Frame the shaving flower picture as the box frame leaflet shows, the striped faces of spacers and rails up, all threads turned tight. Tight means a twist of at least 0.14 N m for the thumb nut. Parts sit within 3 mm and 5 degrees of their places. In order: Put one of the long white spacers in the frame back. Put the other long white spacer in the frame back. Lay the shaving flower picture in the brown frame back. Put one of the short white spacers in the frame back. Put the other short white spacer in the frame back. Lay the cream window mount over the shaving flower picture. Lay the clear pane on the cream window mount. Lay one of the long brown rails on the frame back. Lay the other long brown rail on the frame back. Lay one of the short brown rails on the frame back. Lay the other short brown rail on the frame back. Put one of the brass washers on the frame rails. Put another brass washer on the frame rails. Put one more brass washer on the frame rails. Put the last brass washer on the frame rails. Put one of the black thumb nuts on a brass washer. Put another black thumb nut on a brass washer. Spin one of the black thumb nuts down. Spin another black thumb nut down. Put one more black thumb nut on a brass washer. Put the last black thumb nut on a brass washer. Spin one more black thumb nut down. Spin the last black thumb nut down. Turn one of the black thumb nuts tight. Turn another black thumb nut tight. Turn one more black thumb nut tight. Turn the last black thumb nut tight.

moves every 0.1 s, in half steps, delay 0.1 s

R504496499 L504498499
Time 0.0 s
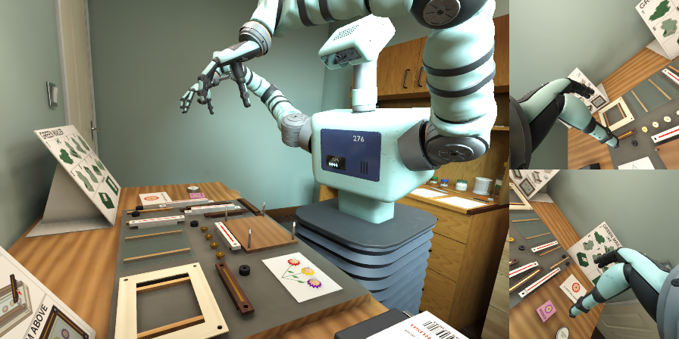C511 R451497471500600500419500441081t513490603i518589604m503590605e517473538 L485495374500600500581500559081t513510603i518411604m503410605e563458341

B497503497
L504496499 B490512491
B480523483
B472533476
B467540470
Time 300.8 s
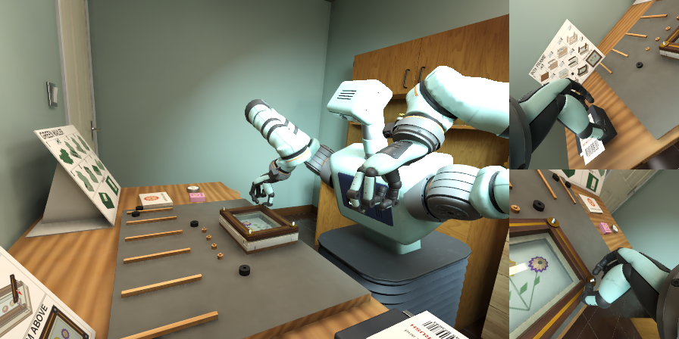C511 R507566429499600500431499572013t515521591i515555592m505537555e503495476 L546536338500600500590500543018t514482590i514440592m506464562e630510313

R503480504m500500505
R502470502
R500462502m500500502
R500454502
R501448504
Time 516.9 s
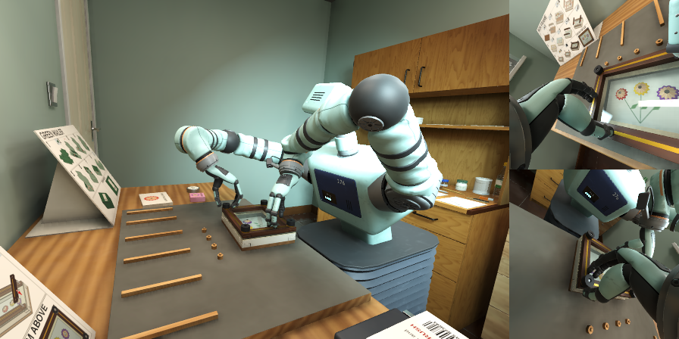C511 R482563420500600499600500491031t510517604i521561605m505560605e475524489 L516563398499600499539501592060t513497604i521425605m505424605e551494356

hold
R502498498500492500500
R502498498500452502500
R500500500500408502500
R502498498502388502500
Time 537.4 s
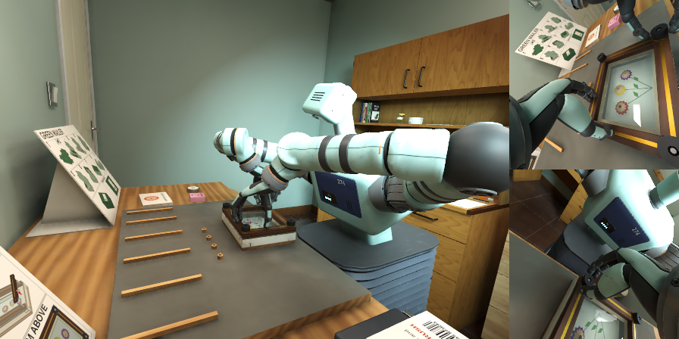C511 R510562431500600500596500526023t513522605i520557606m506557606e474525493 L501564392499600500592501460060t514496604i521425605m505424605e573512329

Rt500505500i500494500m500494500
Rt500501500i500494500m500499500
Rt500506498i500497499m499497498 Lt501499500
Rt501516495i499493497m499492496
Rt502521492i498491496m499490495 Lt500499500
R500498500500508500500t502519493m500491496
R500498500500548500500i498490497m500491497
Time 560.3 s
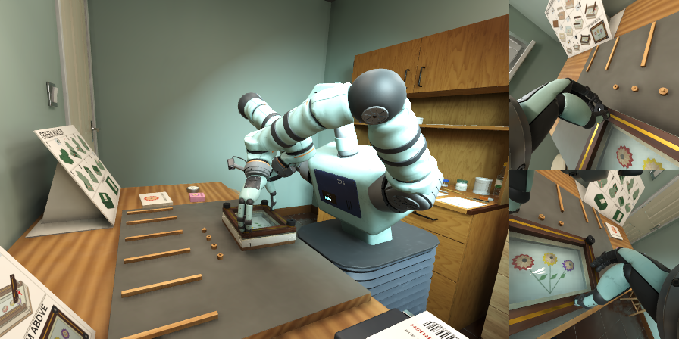C511 R507564423499600500408499540060t513503605i520575605m505576605e497491472 L498563383500600500514500599013t514474604i520447605m504451604e551491359

Lt497481493m500507497
Lt505488497i498514496m500506498
Lt511490498i498511497m500506498
Lt512490497m500507497
Rt501497499 Li497511496
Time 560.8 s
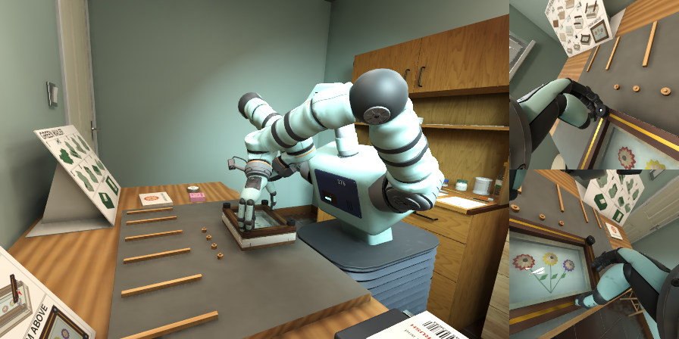C511 R507563422499600501408499540060t513504605i520575605m505576606e497490472 L498563382500600500514500599000t503462600i521449605m505454604e551491359

Rm500498501 L495498505t509497500i498506498m499502499
L493498505500500502500t506511503i499497500m500491501
L493498505t505521504i500490500m500485502
Lt506523504i500489500m500485501
Lt508526505
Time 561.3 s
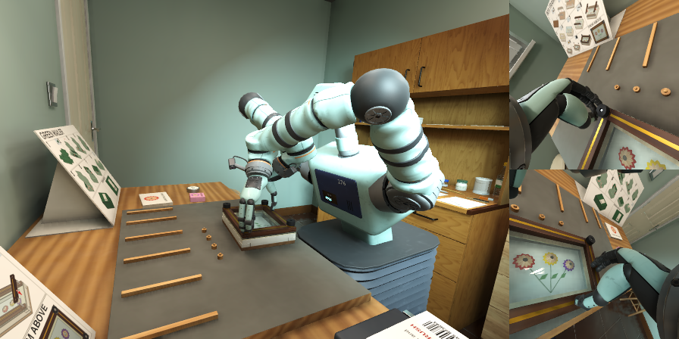C511 R507564422499600501408499540060t513504604i520575605m505577605e497491472 L498562382500600500515500599004t504463599i520446605m505447605e552491359

Lt512518502i500496500m500496500
Rt500498501 Lt505504501i500499500
Rm499499502 Lt501497500
Rt500499501
hold
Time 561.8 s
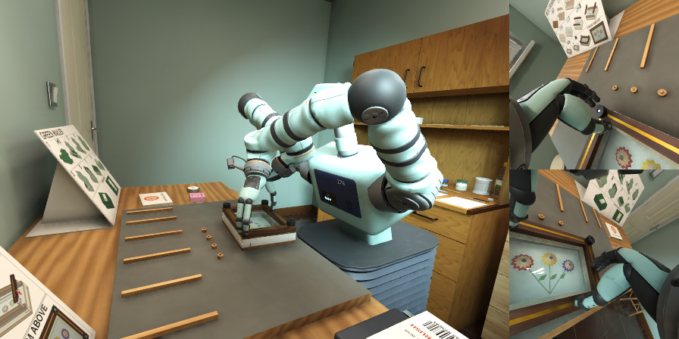C511 R506564423499600500408499540060t513502605i520575605m505575605e497490472 L497562383500600500514500599036t514486605i520437605m506438605e551491359

Rt500499500m499499502
hold
Rm499500502
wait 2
L500498500500452500500
Rm499500501 L500498500500402500500
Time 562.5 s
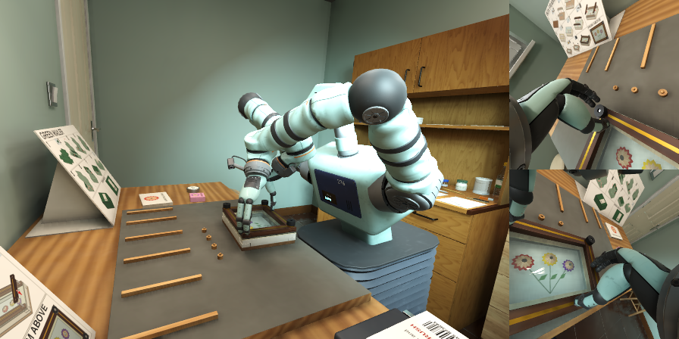C511 R507563422499600501408499540060t513503605i520575605m505576605e497490472 L497562383499600500509500600034t513484604i520437605m506438605e551491359

Rt500498499 L498500502500388498500
L498500502500388498500
L500498502500388500500
L502498500500396500500t500498500i500503500m500503500
L500500500500436500500t500495500i500505500m500505500
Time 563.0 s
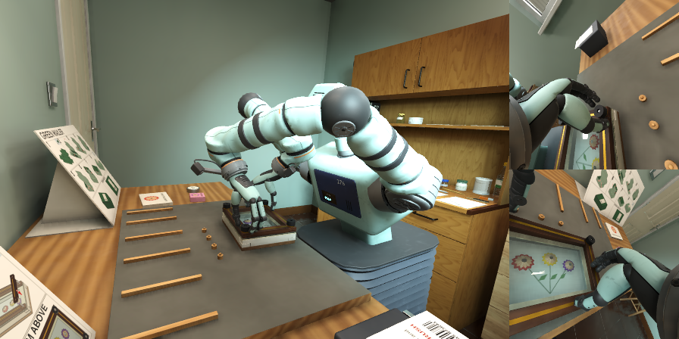C511 R506564423499600501408499540061t513502604i520575605m505575605e497490472 L497562383500600500417500556034t513484604i520437605m506438605e541497367

L500500500i500505500m500506500
Rt500500501m500500502 Lt500496500i500505500m500506500
Lt500496500i500505500m500506500
Rt500501501 L500498500500500500500t500496500i500505500m500506500
Lt500496500i500505500m500506500
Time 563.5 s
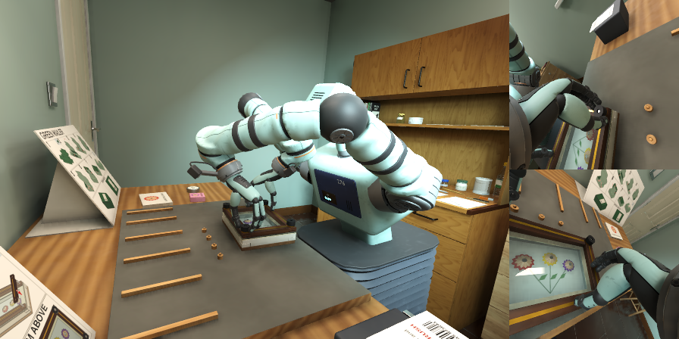C511 R507564423499600500408499540060t513503604i520575605m505576605e497490472 L497562383500600500408500539020t513478604i520445605m506446606e540500366

Lt500501500i500505500m500501500
Lt500499500i500502500m500502499
Lt501489497i499504498m499507497
Rt499500500 L500498502500508500500t502479493i498508496m499511495
L500498502500550500500
L500498500500592500500i499508498
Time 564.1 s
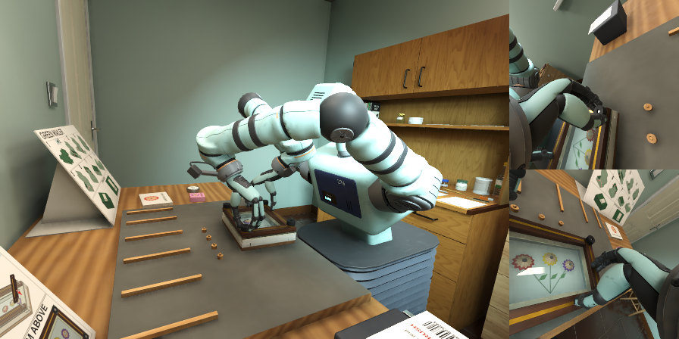C511 R507564422499600500408499540060t513503605i520575605m505576605e497491472 L497563383500600500411500546015t513476604i520449605m505449606e540500366

L500498500500610500500t501481493i499509497m500511495
L500498500500606500500t498480493i499511497e527478481
R500514502500500498500 L500498498500566500500t495478492i498513496m500510495
L498496498500524502500t492476490i498514495m500510495
hold
